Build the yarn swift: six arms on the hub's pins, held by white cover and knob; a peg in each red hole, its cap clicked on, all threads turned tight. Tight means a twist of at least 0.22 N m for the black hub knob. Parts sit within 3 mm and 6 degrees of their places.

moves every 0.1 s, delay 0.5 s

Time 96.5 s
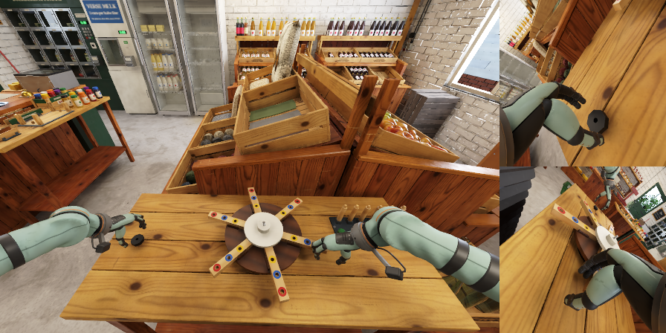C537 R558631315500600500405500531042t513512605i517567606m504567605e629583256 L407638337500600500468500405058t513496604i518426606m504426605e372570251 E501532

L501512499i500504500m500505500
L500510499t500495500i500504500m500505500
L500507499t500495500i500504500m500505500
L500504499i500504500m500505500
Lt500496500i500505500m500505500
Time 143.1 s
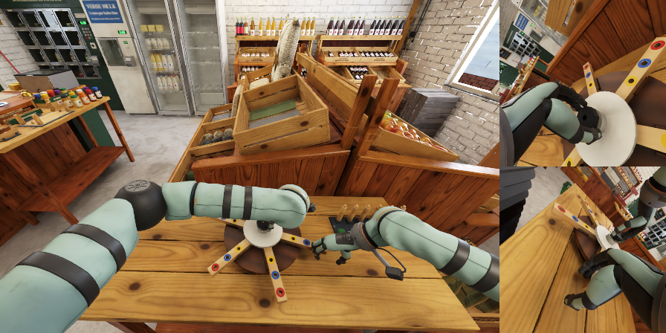C537 R558631315500600500405500531042t513512605i517567606m504567605e628583255 L513621337498600498564500423043t513489605i518433605m503433605e456560307 E501532

hold
hold
hold
Lt499498500i500502500m500502500
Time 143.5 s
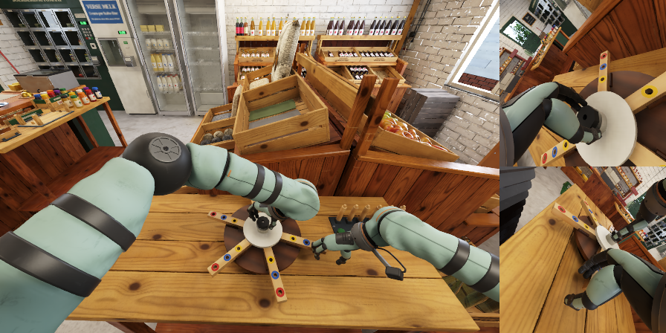C537 R557631315500600500405500531042t513512605i517567606m504567605e628583256 L512620338499600499579500439043t513489605i518433605m503433605e469539304 E501532

L499498498500501500500t499495500i500505500m500505500
hold
L498499499500503500500t500495500i500505500m500505500
L499499499501510500500t500499500i500505500m500505500
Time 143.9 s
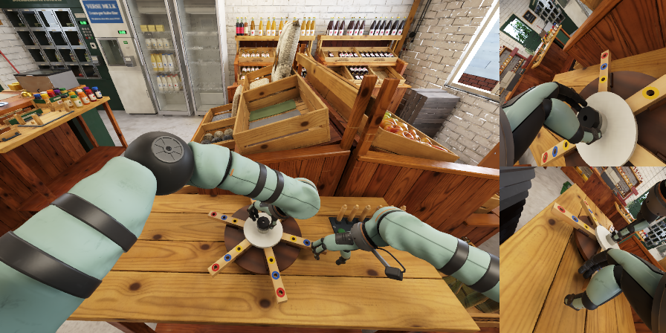C537 R558631315500600500405500531042t513512605i517567606m504567605e628583256 L513620338499600498579500439043t513489605i518433605m503433605e470539303 E501532

L499498499501519500500t500501500i500499500m500505500
L499499499500535500500t500496500i500502500m500501500
L499499498499550500500t500484497i500508498m501503499
L500499498499556499500t501475493i499515496m501506497
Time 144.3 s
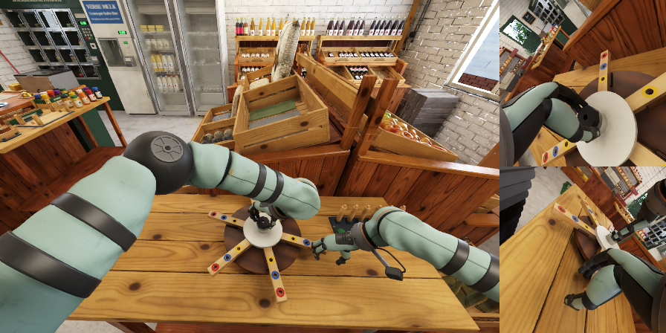C537 R557631315500600500405500531042t513512605i517567606m504567605e628583256 L512620338498600498576500435035t513485605i518438605m503438605e469539304 E501532

L499499498500557499500t501472491i499517495m501509497
L499499498500557499500t501474492e449513503
L499499498500557499500t501474492i499518495m500511497
L498499498500554499500
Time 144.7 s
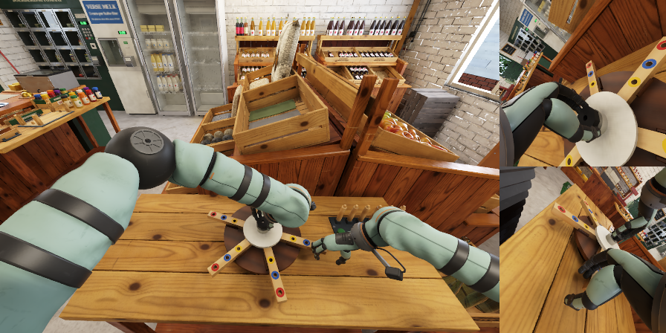C537 R557631315500600500405500531042t513512605i517567606m504567605e628583256 L513620338498600499527500404032t514484605i518440605m503439605e457539307 E501532

L498499498499551500500e483489496
L498499498499544500500
L499499499500536499500
L499499500500532499500e490522501
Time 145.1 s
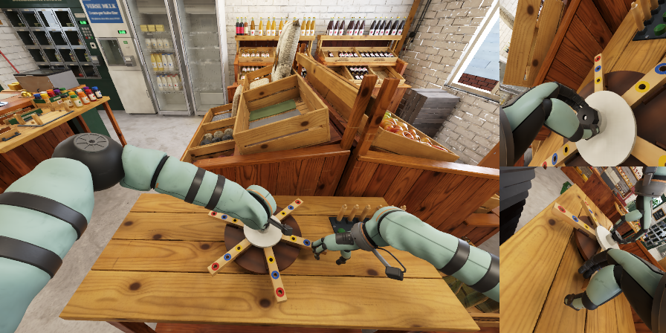C537 R558631315500600500405500531042t513512605i517567606m504567605e629583255 L513620337498600501444500417030t514482604i518440605m503439605e436543308 E501532

L499499500500533500500e484551501
L497499499500540500500t499473491i500517495
L497499499500546499500
L499499498500543499500
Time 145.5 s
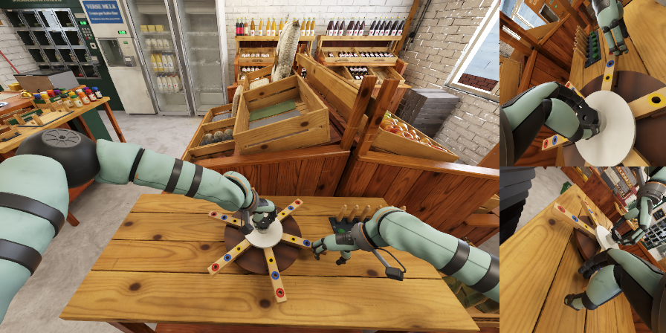C537 R558631315500600500405500531042t513512605i517567606m504567605e628583256 L513620337499600502406499465030t514483605i517440605m502440605e431540307 E501532

L499499498500535499500t495474492
Rm499500500 L499498498500531500500
L498498498500530500500
L499498498500523500500t492473491m502509497
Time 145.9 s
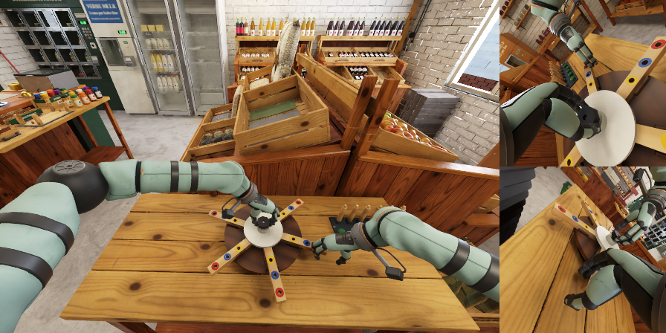C537 R558631315500600500405500531042t513512605i517567606m504566605e629583255 L513620337500600502401499517030t517482604i518440605m502440605e429559307 E501532

L499499498501515500500
R499498499 L498498499500495500500t488473491
hold
hold
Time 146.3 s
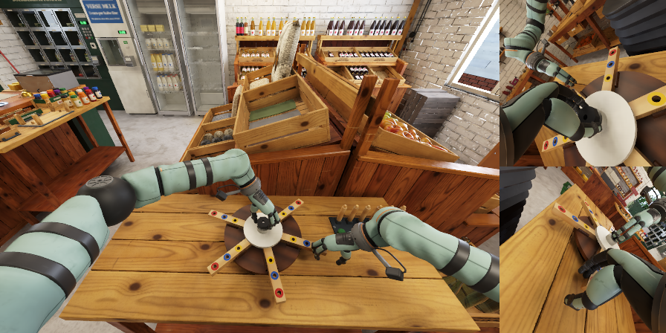C537 R558631315500600500405500531042t513512605i517567606m504567605e628583255 L512620337502600501423501564029t520482604i517440605m502441605e439565308 E501532

L499498498t489474491
hold
R499499499500500500500t500501500i500499500m499499500 Lt496484496i500511497m501506498
R499498499t500506499i500496499m500498499 Lt499497500i500502500m500501500
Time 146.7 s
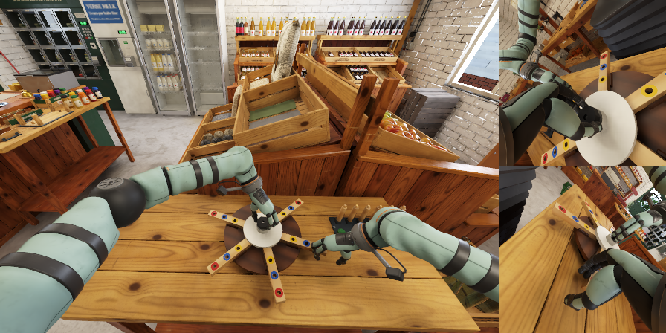C537 R558631315500600500405500531042t513512605i517567606m504567605e629583255 L512620337502600500422501562029t517482604i517440605m502440605e440566308 E501532

Rt501515498i500490499m500495499 Lt500501500i500499500m500499500
Rt501523495i500485497m500492498 Lt499501500i500498500m500498500
R499495499t501521494i500486497m500491498 L498494498t499501500i500498500m500498500
R499487500500502500500t499491502i500505501m500501501 L497485498500499500500t499502500i500497500m500497500
R502479504500506500500 L490477498500494500500t498507500i500493500m501493500
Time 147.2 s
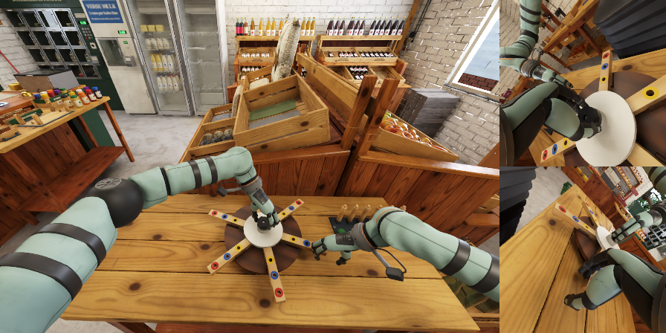C537 R558631314500600500405500531040t513513604i517566605m503566605e628583255 L512620337502600501421501562030t518483605i517440605m502440605e440565307 E501532

R508475512500515500500t499483504 L474474498500486500500t497511499i500488500m501487499
R513477520500522500500 L457476497500479500500t496510500e445481491
R517484528500525500500 L446483496499476500500m501494500e437482483
R520489533501526500500 L442488495499475500500e439485477
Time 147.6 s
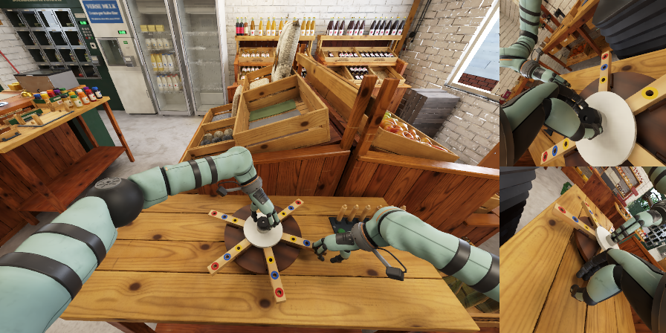C537 R558629315500600500405500532010t514533601i517552603m504558604e629582256 L512617337502600500421501562035t518485605i517437605m501437606e439564308 E501532

R523492534501527499500 L441490495499475500500m501500500e442486471
R524492534500527499500 L442489496499475500500t499500500
R524492534500527500500 L442490496499475500500
R523492535501527499500 L442489496499475501500
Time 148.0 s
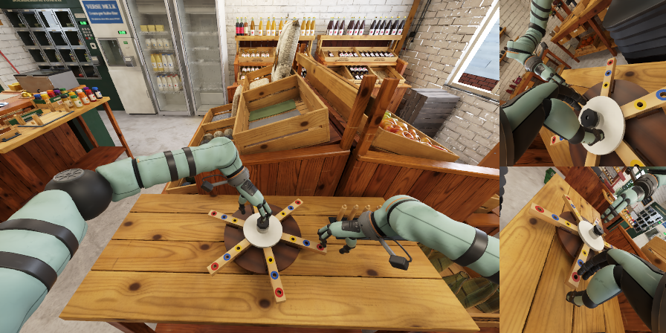C537 R563620324500600500419500558034t513516605i517563605m504563605e631576257 L496608336501600501407501537057t514496605i518426605m502425605e417556304 E501532

R522492534501527499500 L442489495499475501500
R521494531501525499500 L442489495499475500500
R518500526501521499500 L442490496499475500500e475482457
R513506518501516499500 L445491496500476501500e481482460
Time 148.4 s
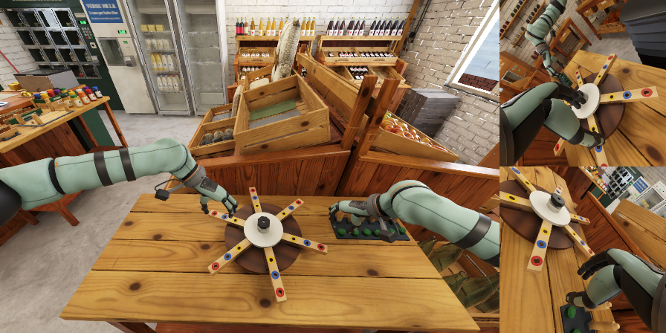C537 R572617337500600499444500583034t513516605i517563605m504563605e630574260 L474604334501600501400501504059t513497605i518425605m503425605e393549288 E501532

R506509509500509500500 L451493496500479501500
R502508503500504500500 L462498496499483501500
L478504498500488501500
L490506499500493500500
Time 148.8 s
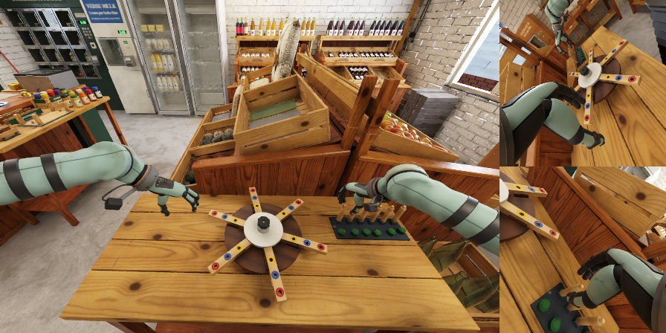C537 R583615353500600500483500599035t513516605i517563605m504563605e626575267 L445600332501600501408501462058t513497605i518425605m503425605e379542269 E501532

L497503499
hold
L501499499
hold
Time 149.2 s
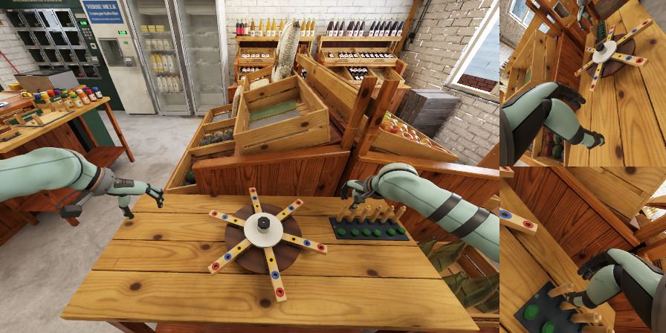C537 R585619356500600500492500600035t513516605i517563605m504563605e625577269 L429599331500600500420500440058t513497605i518425605m503425605e374538257 E501532

hold
hold
L501498500
hold
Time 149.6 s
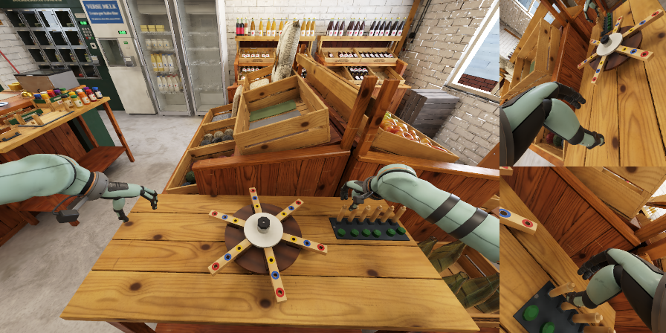C537 R585619356500600500492500600035t513516605i517563605m504563605e625577269 L428601331500600500422500437058t513497605i518425605m503425605e374538256 E501532

hold
L500499499
hold
R501499499t500503500i500498500m500498500
R501507499t500505500i500495500m500495500
R500517499m500495500
R500523499t500506499i500497499m500499499
R500526499t500501500i500499500m500499500
R500521499t500505499i500496499m500498499
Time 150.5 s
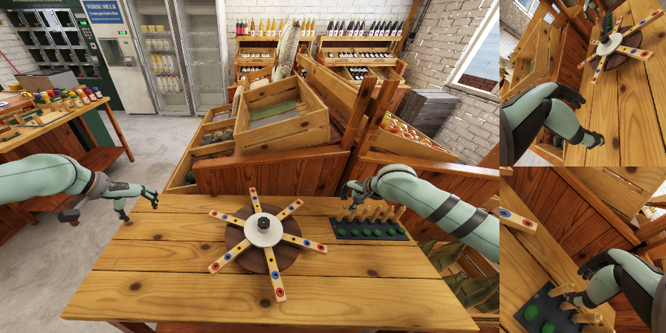C537 R585619356500600500492500600034t513516605i517563605m504563605e625577269 L428601332500600500422500437058t513497605i518425605m503425605e374538257 E501532

R500514499t501511497i500492498m500495499
R500506499t500499500i501500500m500499500
R500501499
Rt499493502i500505502
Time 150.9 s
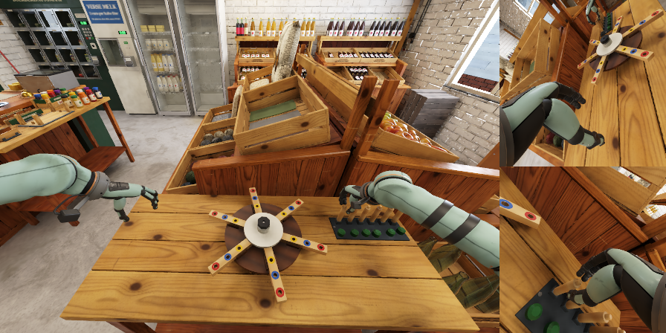C537 R585627356500600500492500600024t513522604i517558605m504559605e623582268 L428601332500600500422500437058t513497605i518425605m503425605e374538257 E501532

Ri500502501
Rt500502500i500496500m500496500
Rt501510500i500494500m500494501
Rt501511500i500494500m500494501
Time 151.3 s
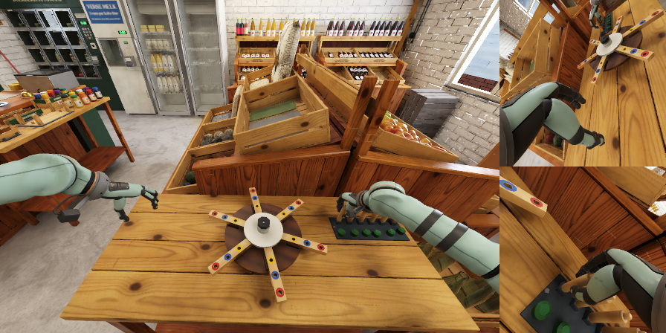C537 R585633356500600500492500600019t513524604i518556605m504557605e622584268 L428601332500600500422500437058t513497605i518425605m503425605e374538257 E501532

Ri500494500m500494500
Ri500494500
Rt500507499i500492499m500496499
Rt501511497i499491497m500494498
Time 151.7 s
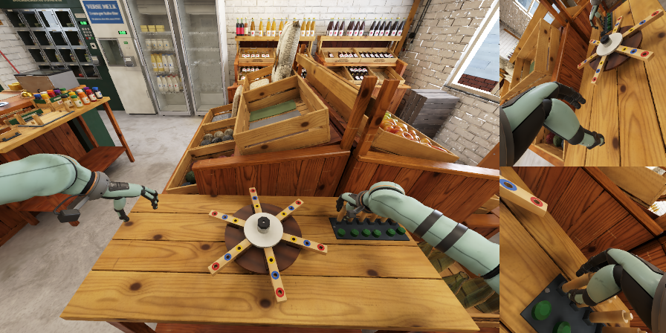C537 R585633356500600500492500600021t513522605i518556606m504556605e622584268 L428601332500600500422500437058t513497605i518425605m503425605e374538257 E501532

Rt500512496m500493497
Rm500493497
Rt499512496m500493497
hold
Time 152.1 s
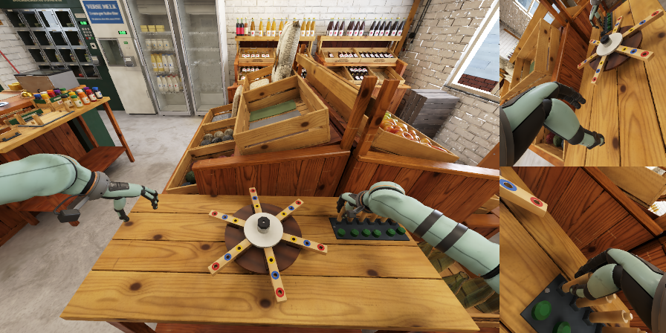C537 R585633356500600500492500600010t513528606i518552607m504551606e622584268 L428601332500600500422500437058t513497605i518425605m503425605e374538257 E501532

hold
R500488499
R499476499
R494464499
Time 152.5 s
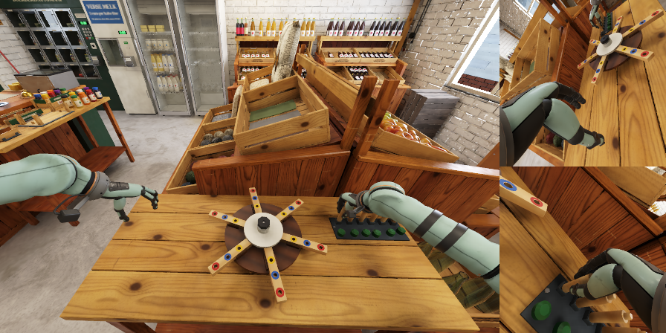C537 R585633356500600500492500600008t513529605i518550606m503549605e622584268 L428601332500600500422500437058t513497605i518425605m503425605e374538257 E501532

R486458498
R469466498500499500500
R453479498
R445486498500499500500
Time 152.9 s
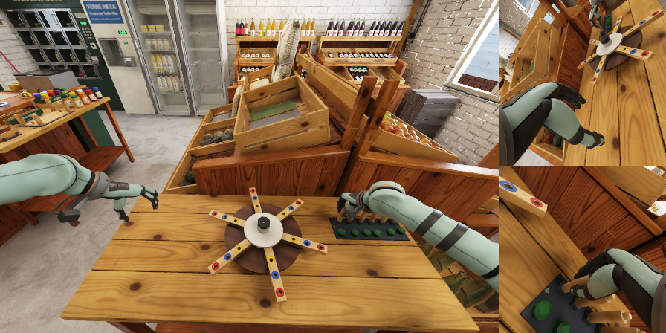C537 R585630356500600500492500600008t512528605i518550606m503549605e623582268 L428601332500600500422500437058t513497605i518425605m503425605e374538257 E501532

R443489497500498500500
R443489497
R443489497500499500500
R444489497500499500500
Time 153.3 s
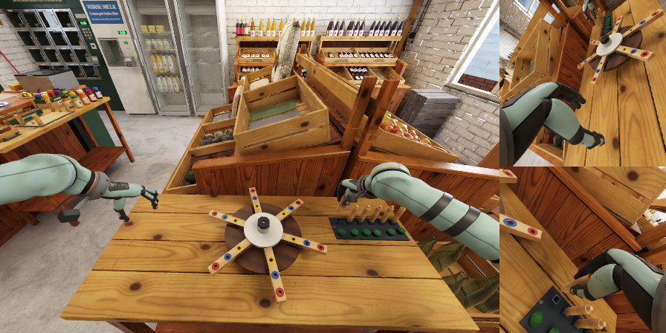C537 R575616356500600500491500600008t512528605i518550606m503549605e620578275 L428601332500600500422500437058t513497605i518425605m503425605e374538257 E501532

R444490497500498501500
R444491497
R444492497500499500500
R443495497500499500500
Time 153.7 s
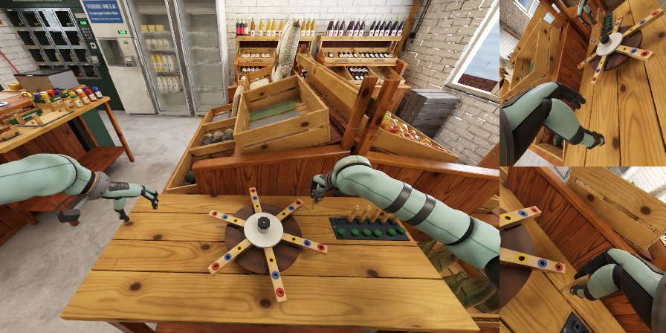C537 R550611355500600500489500599008t512528605i518550606m503549605e608579287 L428601331500600500422500437058t513497605i518425605m503425605e374538257 E501532

R443498497
R444499497501498501500
R445500497
R445502497
